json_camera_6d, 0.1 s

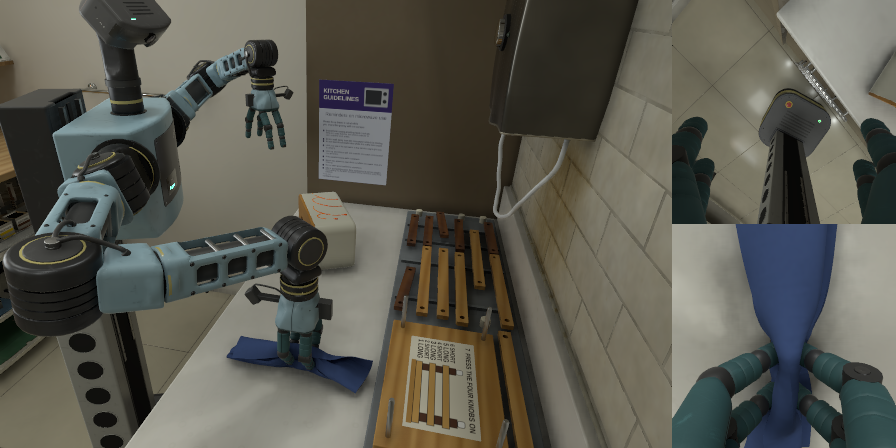R -60 226 759, -2 90 44, 23 -43 88, 0, tips 19 -6 132, 19 11 132, -19 8 132, -19 -9 132. L -197 -239 1237, -3 90 44, 60 37 -71, 112, tips 19 66 131, 19 -66 131, -19 -66 131, -19 66 131. Base. Camera 563, 2 -89 -45
{"right": {"position": [-0.060, 0.226, 0.759], "rotation": [-0.973, -0.115, 0.199, 0.229, -0.425, 0.876], "gripper": 0.000, "thumb": [0.019, -0.006, 0.132], "index": [0.019, 0.011, 0.132], "middle": [-0.019, 0.008, 0.132], "ring": [-0.019, -0.009, 0.132]}, "left": {"position": [-0.197, -0.239, 1.237], "rotation": [0.799, -0.249, 0.548, 0.601, 0.369, -0.709], "gripper": 0.112, "thumb": [0.019, 0.066, 0.131], "index": [0.019, -0.066, 0.131], "middle": [-0.019, -0.066, 0.131], "ring": [-0.019, 0.066, 0.131]}, "base": [0.000, 0.000, 0.000]}

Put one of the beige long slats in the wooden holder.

{"right": {"position": [-0.059, 0.214, 0.757], "rotation": [-0.973, -0.116, 0.199, 0.229, -0.425, 0.876], "gripper": 0.000, "thumb": [0.019, 0.017, 0.118], "index": [0.019, -0.023, 0.110], "middle": [-0.019, -0.023, 0.110], "ring": [-0.019, 0.024, 0.111]}, "left": {"position": [-0.197, -0.239, 1.237], "rotation": [0.799, -0.249, 0.548, 0.601, 0.369, -0.709], "gripper": 0.112, "thumb": [0.019, 0.066, 0.131], "index": [0.019, -0.066, 0.131], "middle": [-0.019, -0.066, 0.131], "ring": [-0.019, 0.066, 0.131]}, "base": [0.000, 0.000, 0.000]}
